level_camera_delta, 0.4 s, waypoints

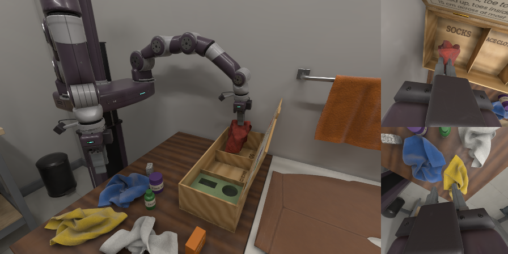R -281 341 471, 0 100 0, 27 0 -96, 36. L 245 338 812, 14 98 14, -44 19 -88, 8. Base. Camera 532, 0 41 91, 100 1 0

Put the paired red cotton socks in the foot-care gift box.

R500500500 L467571441488501513498 B500500500
